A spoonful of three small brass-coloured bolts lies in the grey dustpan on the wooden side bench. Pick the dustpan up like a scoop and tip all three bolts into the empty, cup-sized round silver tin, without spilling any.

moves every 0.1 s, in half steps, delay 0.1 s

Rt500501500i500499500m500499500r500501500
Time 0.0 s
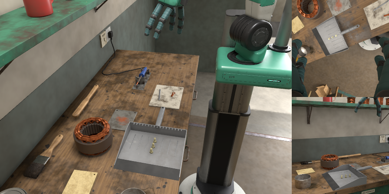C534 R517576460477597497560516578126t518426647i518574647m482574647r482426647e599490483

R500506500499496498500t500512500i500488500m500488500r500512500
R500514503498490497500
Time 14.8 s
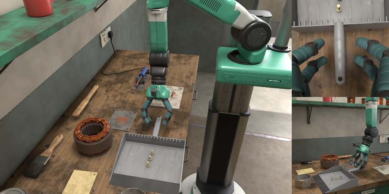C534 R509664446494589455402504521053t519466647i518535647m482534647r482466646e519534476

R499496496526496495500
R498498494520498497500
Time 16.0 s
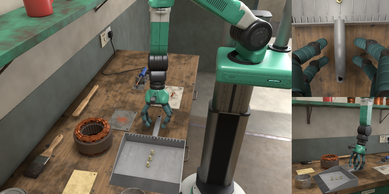C534 R509667444497596473402503520044t519471647i518531647m482529647r482470646e523531464

R500526493t500506500i500495500m500494500r500505500
R500512497t500506500i500495500m500494500r500505500
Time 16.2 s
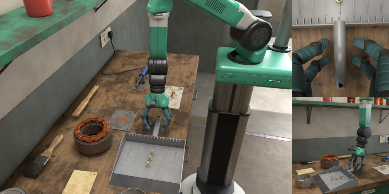C534 R510671443497596473402503520037t519475647i518528647m482526647r482473646e521534462

Rt500506500i500495500m500494500r500505500
Rt500506500i500495500m500494500r500505500
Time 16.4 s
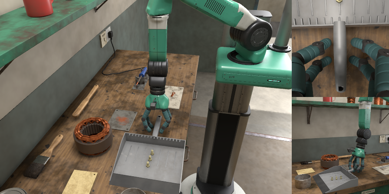C534 R509671442497596473402502520031t519479647i518525647m482523647r482476646e520536462

Rt500506500i500495500m500494500r500505500
Rt500506500i500495500m500494500r500505500
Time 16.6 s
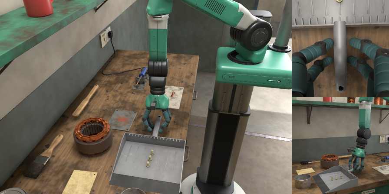C534 R510671442497596473402502520024t519482647i518522647m482519647r482479646e520536462

Rt500501499i500495500m500499500r500505500
Ri500495500r500505500
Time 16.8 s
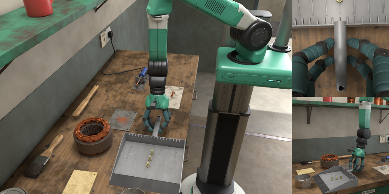C534 R510671442497596473402502520021t519483648i518520647m482518647r482481646e520536462

Ri500499500r500505500
Rt500510496i500490496m500486495r500510496
Rt500522491i500473487m500470486r500526487
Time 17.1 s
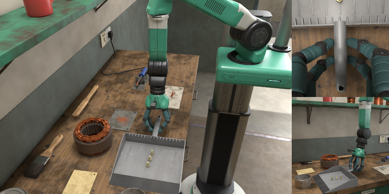C534 R509671443497596473402502520020t519483647i518518647m482519647r482483647e520536462

Rt500531484i500459475m500457473r500539475
R500500500t500532482i500458473m500455471r500541473
Rm500456471r500540473
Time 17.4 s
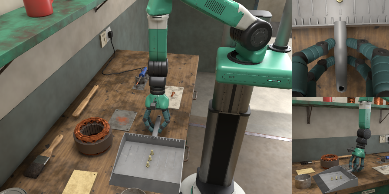C534 R509671442497596473402502520015t519485646i518516646m482517647r482485646e520536462

hold
hold
R500490500497500500500
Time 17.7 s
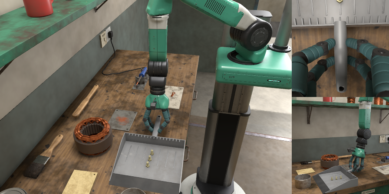C534 R509671442497596473402502520015t519485646i518516646m482517647r482485646e520536462

R500482500493500500500
R499476498488502501500
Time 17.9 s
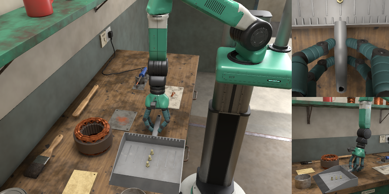C534 R509670442497596471402502520015t519485646i518516646m482516646r482485645e520535462

R498474494485500504500
R495474486479500505500
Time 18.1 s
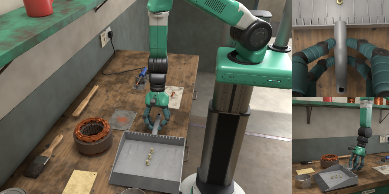C534 R509668442496595468402503520015t519485646i518517646m482516646r482485645e521534464

R491474482476500505500
R484480472482500503500
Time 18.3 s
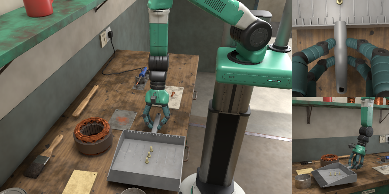C534 R509665440494592461402502520015t519485646i518517646m482516646r482486645e522533466

R483488463
R485496464496500501500
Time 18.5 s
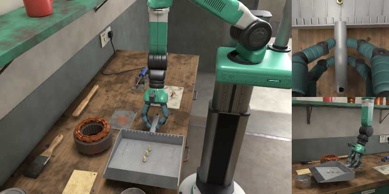C534 R507663437494590457402502520015t519485646i518517646m482516646r482486645e522532467

R488500474
R493500488
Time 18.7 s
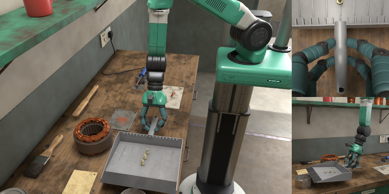C534 R506663433494590457402502520015t519485646i518517646m482516646r482486645e522532464

R498498497496500501500
R500498500
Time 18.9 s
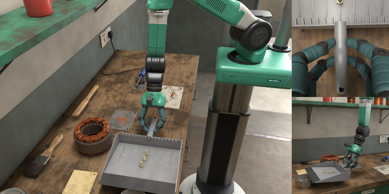C534 R505664432494590457402502520015t519485646i518517646m482516646r482486645e522533463

hold
R498496501i500458472m500457472r500539474
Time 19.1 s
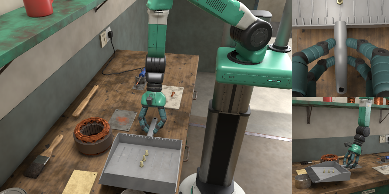C534 R505663432493590456402502520015t519485646i518517646m482516646r482486645e522533463

R499486498502500499500
R499474496507500500500
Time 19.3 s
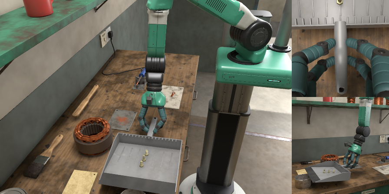C534 R505663432494590456402503520015t519485646i518517646m482516646r482486645e522533463

R500464493513500498500
R500458490515500496500
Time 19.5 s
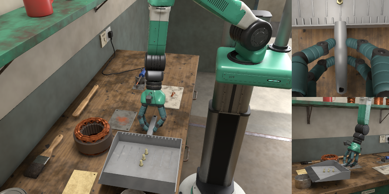C534 R505660432494592460402502520015t519485646i518517646m482516646r482485645e524530462

R497460490514500499500
R496464488513500498500
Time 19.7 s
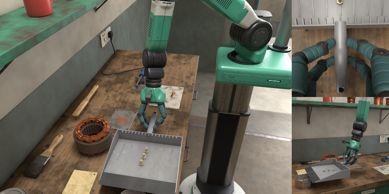C534 R505656431495594466402502520015t519485646i518517646m482516646r482486645e528526460

R498468487512500499500
R496468488512500499500
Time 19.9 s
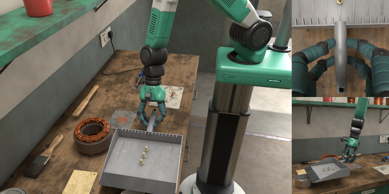C534 R505653430496596471402502520015t519485646i518517646m482516646r482486645e532523458

R496468488512500499500
R496468488512500499500
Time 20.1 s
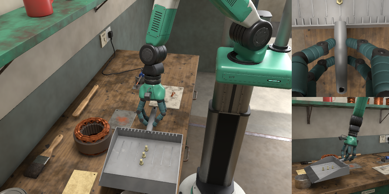C534 R504650429496597476402501520015t519485646i518517646m482516646r482486645e534521456

R497464482513500498500
R497460480516502495500
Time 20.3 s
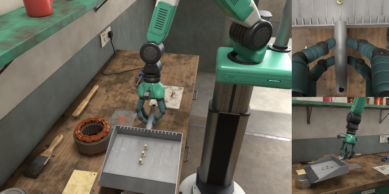C534 R504647428497598481402501520015t519485646i518517646m482516646r482486645e537519455

R494448475521502495500
R493440470526500495500
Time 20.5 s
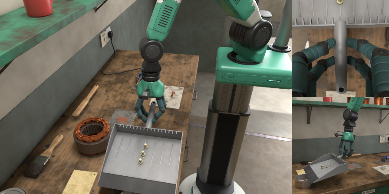C534 R504643425499599488402501520015t519486646i518517646m482516646r482486645e540517453

R491430462531500495500
R490428453535500494500
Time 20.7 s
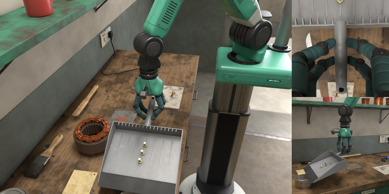C534 R503636423501600498402501520015t519485646i518517646m482516646r482486645e543516450

R488430447537500493500
R487434442537500493500
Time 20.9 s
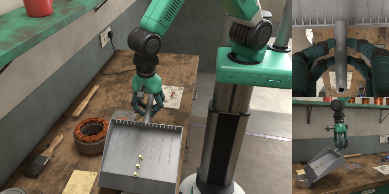C534 R502629418503599512402501520015t519485646i518517646m482516646r482486645e546516445

R488438440535500494500
R488444437535500494500
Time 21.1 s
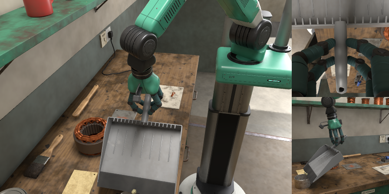C534 R501622412506597525402501520015t519486646i518517646m482516646r482486645e546519439

R489452438532500493500
R490462446528500494500
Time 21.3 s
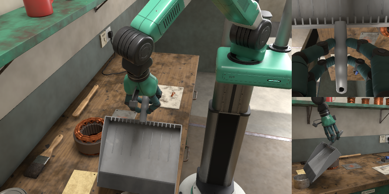C534 R499616406508592537402501520015t519486646i518517646m482516646r482486645e545526432

R492472459519500496500
R494480472513500498500
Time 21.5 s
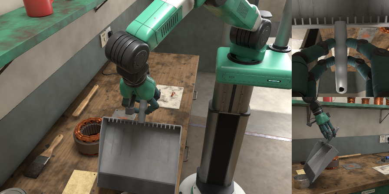C534 R498612401510588546402501520015t519486646i518517646m482516646r482486645e543534425

R498488487506500498500
R499496496
